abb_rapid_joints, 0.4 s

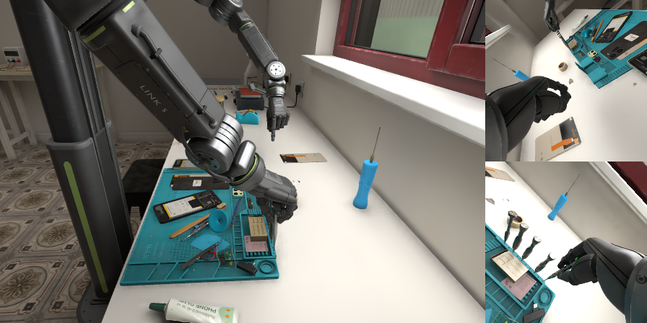R joints 34 68 -91 82 124 9 -41, 414 -405 859, 7 6 -100, 98 17 8, 3, tips 12 32 105, 20 47 106, 5 48 105, -8 34 52, -18 34 47. L joints 61 18 -117 55 140 -28 -82, 484 53 851, -6 0 -100, -13 99 1, 0, tips 28 -65 79, 24 -89 104, 5 -33 54, -8 -32 49, -18 -31 46. Torso joints 927. Base. Camera 324 -808 1180, 6 89 -45, 100 -6 2
T_ROB_R: MoveAbsJ [34.2,68.2,-91.0,82.0,124.2,9.0,-41.2], vmax, fine, tool0;
T_ROB_R: g_MoveTo 2.8;
T_ROB_R: Set_thumb [12.3,32.3,104.7];
T_ROB_R: Set_index [20.2,47.0,105.7];
T_ROB_R: Set_middle [5.4,48.3,105.1];
T_ROB_R: Set_ring [-7.9,34.4,51.7];
T_ROB_R: Set_little [-18.2,33.5,46.7];
T_ROB_L: MoveAbsJ [61.5,18.1,-117.0,55.2,140.4,-28.0,-82.1], vmax, fine, tool0;
T_ROB_L: g_MoveTo 0.0;
T_ROB_L: Set_thumb [27.7,-65.2,79.1];
T_ROB_L: Set_index [23.6,-89.1,104.2];
T_ROB_L: Set_middle [4.6,-33.4,53.7];
T_ROB_L: Set_ring [-7.9,-31.7,49.4];
T_ROB_L: Set_little [-18.2,-31.3,46.2];
Set_torso [927.3];
Set_base [0.0,0.0,0.0];

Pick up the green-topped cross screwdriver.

T_ROB_R: MoveAbsJ [37.2,69.6,-94.2,84.2,127.7,9.6,-43.8], vmax, fine, tool0;
T_ROB_R: g_MoveTo 0.0;
T_ROB_R: Set_thumb [13.3,36.4,103.3];
T_ROB_R: Set_index [20.2,44.8,105.5];
T_ROB_R: Set_middle [5.3,46.1,104.2];
T_ROB_R: Set_ring [-8.0,34.5,51.6];
T_ROB_R: Set_little [-18.0,33.6,46.7];
T_ROB_L: Set_thumb [27.7,-65.3,78.9];
T_ROB_L: Set_index [24.0,-92.3,102.3];
T_ROB_L: Set_middle [4.6,-33.4,53.6];
T_ROB_L: Set_ring [-7.9,-31.8,49.3];
T_ROB_L: Set_little [-18.1,-31.3,46.1];
Set_base [0.0,-0.1,0.0];
